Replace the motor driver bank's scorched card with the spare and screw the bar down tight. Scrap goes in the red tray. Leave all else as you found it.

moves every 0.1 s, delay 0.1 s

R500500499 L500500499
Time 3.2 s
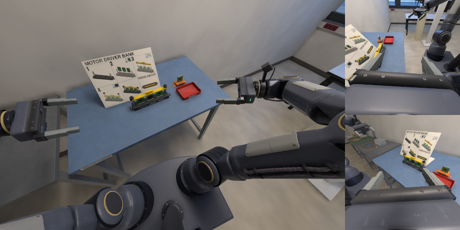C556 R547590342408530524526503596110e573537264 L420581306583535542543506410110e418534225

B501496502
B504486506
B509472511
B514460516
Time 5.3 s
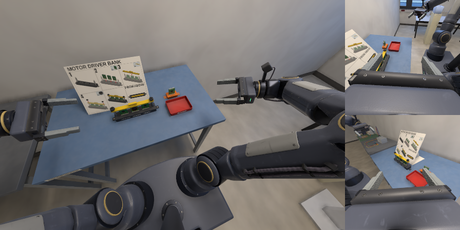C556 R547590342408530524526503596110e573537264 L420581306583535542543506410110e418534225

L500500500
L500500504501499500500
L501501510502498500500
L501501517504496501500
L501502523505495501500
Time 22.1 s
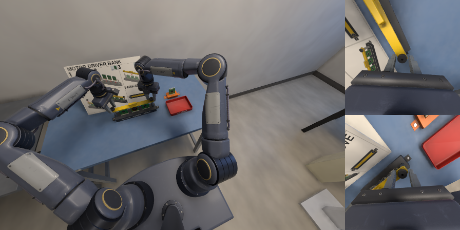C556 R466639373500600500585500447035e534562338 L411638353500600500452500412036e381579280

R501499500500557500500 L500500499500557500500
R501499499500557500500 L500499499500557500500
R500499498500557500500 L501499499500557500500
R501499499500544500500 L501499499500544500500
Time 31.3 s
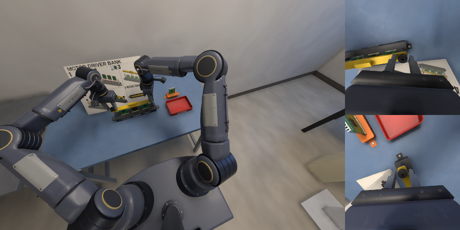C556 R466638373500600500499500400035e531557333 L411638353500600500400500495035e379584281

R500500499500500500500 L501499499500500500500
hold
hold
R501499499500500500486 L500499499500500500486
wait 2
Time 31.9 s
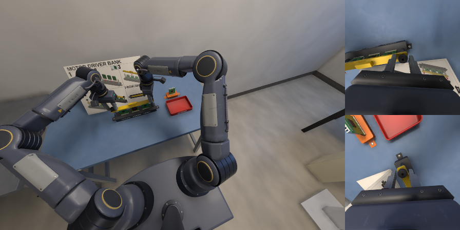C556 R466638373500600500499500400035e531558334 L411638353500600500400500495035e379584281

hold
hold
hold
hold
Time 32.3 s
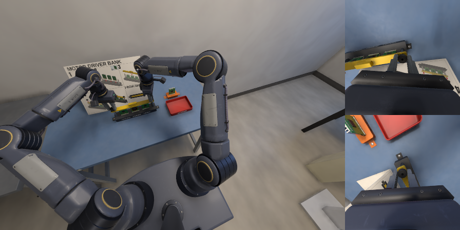C556 R466638373500600500499500400025e531558333 L411638353500600500400500495025e379584281

hold
R501499499500488500500 L501499499500488500500
R501499499500466500500 L501499499500467500500
R501499499500450500500 L501499499500450501500e502496500
R501499499500444500500 L501499499500444501500
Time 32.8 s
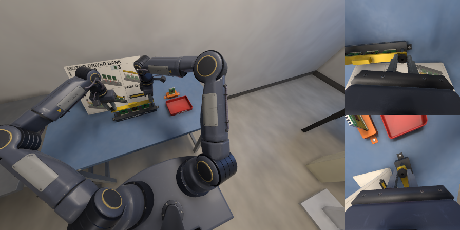C556 R466638373500600500539500408025e532559335 L411638353500600500410500456025e380583281

R501499500500444500500 L501499499500444500500
R501499500500443501500 L501499499500443500500
R501499500500443501500 L501499499500443500500
R501499500500443500500 L501499499500443500500
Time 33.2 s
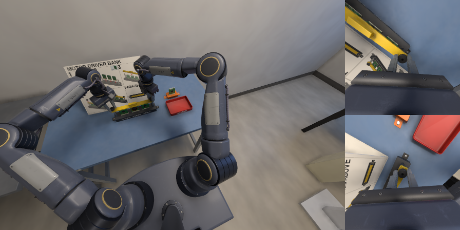C556 R466638373500600500593500463025e535563338 L411638353500600500469500405025e381579280

R501499500501443500500 L501499499500443500500
R500499500500444501500 L501499499500443500500
R500499500500443501500 L501499499500443500500
R500499500500443501500 L501499498500443500500
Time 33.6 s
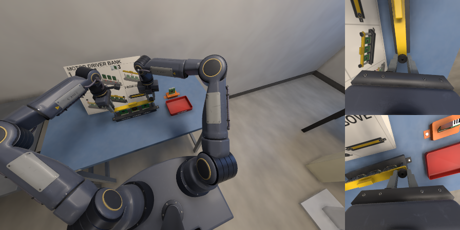C556 R466638373501600500591500542025e537567341 L411638353500600500548500412025e384574279

R500499500501444501500 L501499498500444500500e505492500
R500499500500443501500 L501499498500443500500
R500499500500443501500 L501499498499443500500
R500499500500443501500 L501499498499443500500
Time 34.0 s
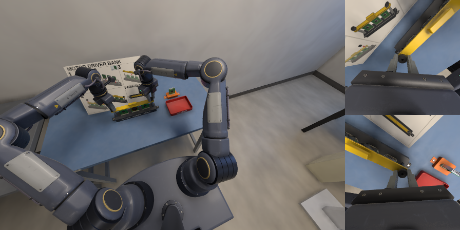C556 R467638373501600500543500590025e539571344 L411638353500600500593500463025e386570279

R499499500500443501500 L501499498499443500500
R499499499500443501500 L502499498500443500500
R499499499500442501500e502515508 L502499498500442500500
R499499499500443501500 L502499498500444500500
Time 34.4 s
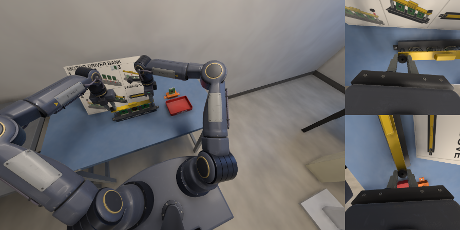C556 R467638373501600500454500589025e540576346 L411638353500600500586500552025e390565278

R500499499500444501500 L502499498499445500500
R500499499500443501500 L502499498499443500500
R500499499500444500500 L502499498500444500500e508494502
R500499498500444500500 L502499498500444500500
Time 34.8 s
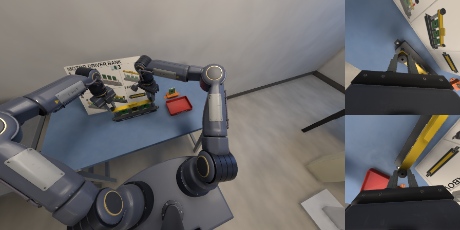C556 R467638373500600500404500529025e541580348 L410638353500600500523500597025e393561278

R500499498500443500500 L502499498500443500500
R500499498500443500500 L502499499500443500500
R500499498500443500500 L502499499500443500500
R500499498500444500500 L502499499500444500500
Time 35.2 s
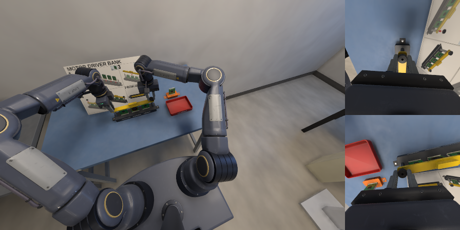C556 R466638373500600501408500461025e541583349 L411638353500600500455500589025e398557278

R501499498500454500500 L502499499500455500500
R501499499500476500500 L502499499500476500500
R501499499499493500500
hold
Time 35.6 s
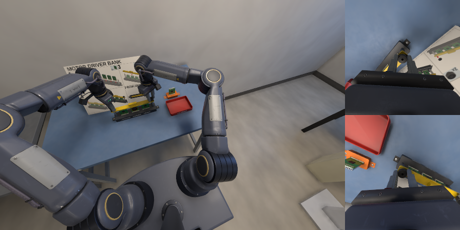C556 R466638373500600500439500421025e541585350 L411638353500600500417500555025e400555278

R501499499500500500500
R501499499500500500510 L502499499500501500510
hold
hold
hold
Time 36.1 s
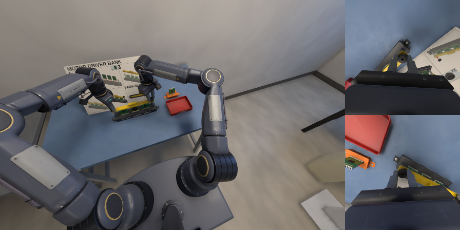C556 R466638373500600500439500420035e541585350 L411638353500600500417500555031e400555279

hold
hold
R500499499500512500500 L500499499500512500500
R500499499500534500500e499500500 L500499499500533500500
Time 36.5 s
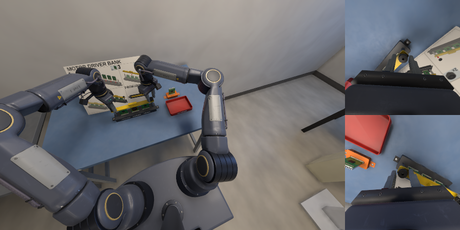C556 R466638373500600500438500421035e541585350 L411638353500600500418500557035e400556279

R500499499500550500500 L500499499500550500500
R501500499500556500500 L500499499500557500500
R501499499500556500500 L501499500500556500500
R500499499500556500500 L501500499500556500500
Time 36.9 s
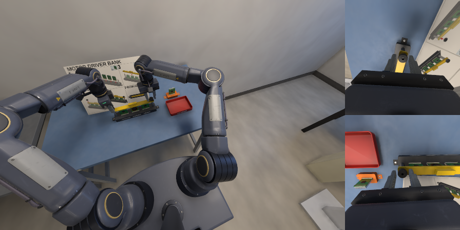C556 R466638373500600500402500478035e541582349 L411638353500600500473500596035e396559278

R500499499500556500500 L500500499500556500500
R500499499500557500500 L500499499500557500500e488513501
R501499499500556500500 L500499499500556500500
R500499499500557500500 L501500499500556499500
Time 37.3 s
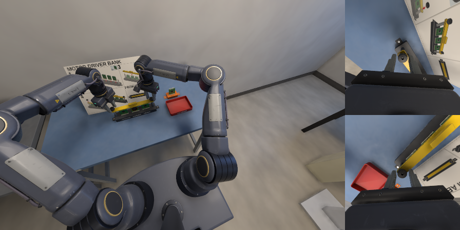C556 R466638373500600500417500555035e540578347 L411638353500600500550500586035e391563278

R501499499500557500500 L501500499500557500500
R501499499500557500500 L500499499500558500500
R501500499500557500500e498494497 L500499499500557500500
R500499499500557500500 L500499499500556500500
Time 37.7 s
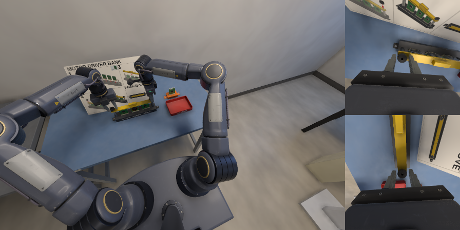C556 R466638373500600500492500600035e540574345 L411638353500600500599500514035e388567279

R500499499500557500500 L501500499500557500500
R501499499500556500500 L501499499500556500500
R501499499500556500500 L501500499500556499500
R501499499500556499500 L501499499500556499500e492515503
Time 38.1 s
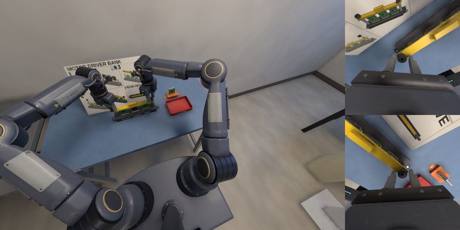C556 R466638373500600500567500574035e538570343 L411638353500600500578500437035e385571279

R500499499500556499500 L500499500500556500500
R500499499500557500500 L501499499500557500500
R501499499501557500500 L500499499500557500500
R501499499501557500500 L500500499500557500500
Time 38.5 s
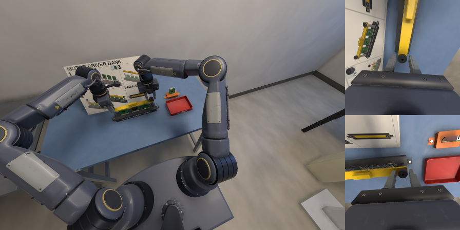C556 R466638373500600500599500513035e536565340 L411638353500600500519500402035e383576280

R500499499500556500500 L501500500500556500500
R501500499500557500500 L501500499500557500500
R501499500500556500500 L501499499500556500500
R501499499500557500500 L500499499500557500500e495514503
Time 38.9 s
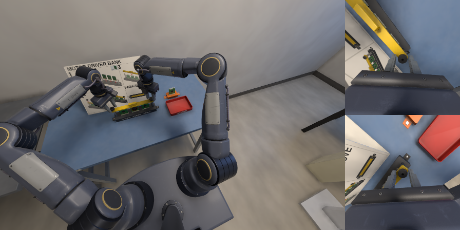C556 R466638373500600500572500431035e534561337 L411638353500600500435500424035e381580280

R501499499500557500500 L501499499500557500500
R500499499500556500500 L501499499500556500500
R500499499500544500500 L501499499500544500500
R501499499500523500500 L501500499500523500500
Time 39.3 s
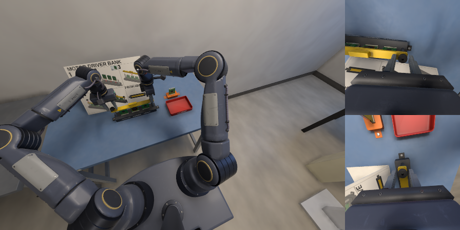C556 R466638373500600500510500401035e531558334 L411638353500600500401500483035e379585281

L500500499500507500500
hold
R501500500500500500500
hold
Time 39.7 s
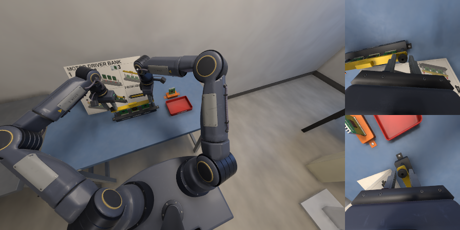C556 R466638373500600500499500400035e531557333 L411638353500600500400500495035e379585281

R500500499500500500486 L501499499500499500486
R500499499
hold
R501499499
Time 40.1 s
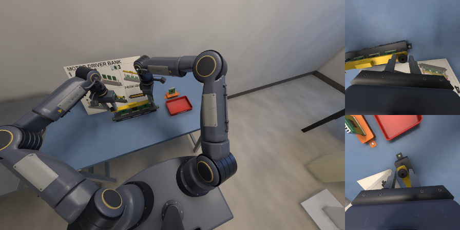C556 R466638373500600500499500400026e531557333 L411638353500600500400500494028e379585281

hold
hold
R501499499500488500500 L501499500500488500500
R501499499500467500500 L501499500500467500500
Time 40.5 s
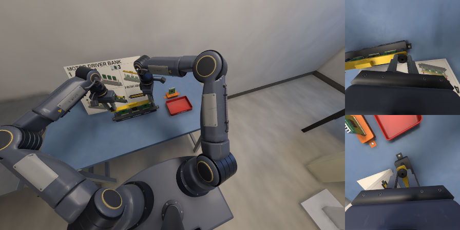C556 R466638373500600500505500400025e531558334 L411638353500600499401500489025e380585281

R501499499500450500500 L501499500500451500500
R501499499500444500500 L501499500500444501500e503493499
R501499500500443501500 L501499500500443501500
R501499500500443501500e508513511 L501499499500442501500
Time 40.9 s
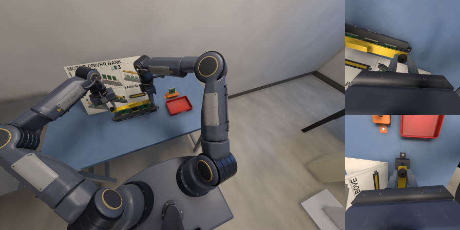C556 R466638373500600500571500430025e534561337 L411638353500600499434500425025e381581281

R501499500500443500500 L501499499500443500500
R501499500500443500500 L501499499500443500500
R501499500500443501500 L501499499500443500500
R500499500500443501500 L501499499500443501500
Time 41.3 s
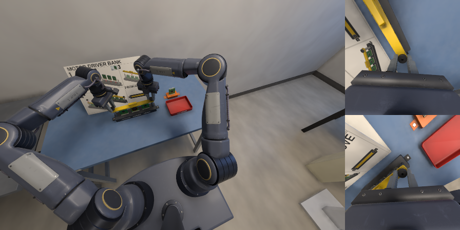C556 R466638373500600500600500493025e536566340 L411638353500600500499500400025e383576280

R500499500501444501500 L501499499500444501500
R500499500501444501500 L501499498500444500500e505493500
R500499500500444501500 L501499498500443500500
R500499500500443501500 L501499498500443500500
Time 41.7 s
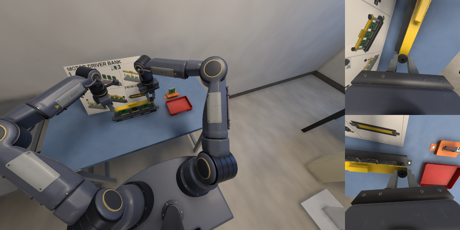C556 R467638373501600500567500574025e538569343 L411638353500600500578500438025e385572279

R500499500500444501500 L501499498500444500500
R500499500500443501500 L501499498500443500500
R500499500500444501500 L501499498500444500500
R499499499500444501500 L502499498499444500500
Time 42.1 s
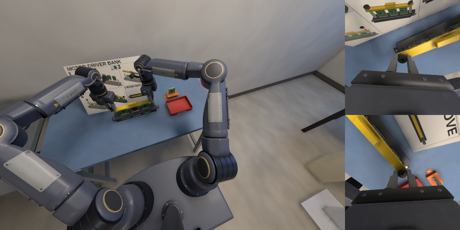C556 R467638373500600500494500600025e540573345 L411638353500600500599500513025e388567278

R499499499500443501500 L502499498499443500500
R499499499500444500500 L502498498500444500500
R500499499500442501500 L502498498500443500500e507492501
R500499499500443501500 L502498498500444500500
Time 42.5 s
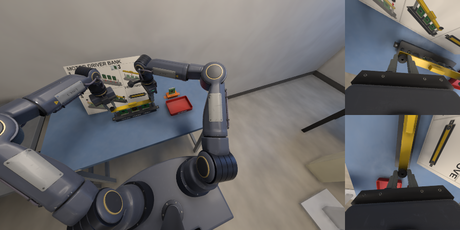C556 R467637373501600500430500572025e541577347 L410637353500600500567500574025e392563278

R500499499500443500500e500514506 L503498498500444500500
R500499498500444500500 L503498498500444500500
R500499498500443500500 L503498498500443499500
R500499498500443500500 L503498499500444499500
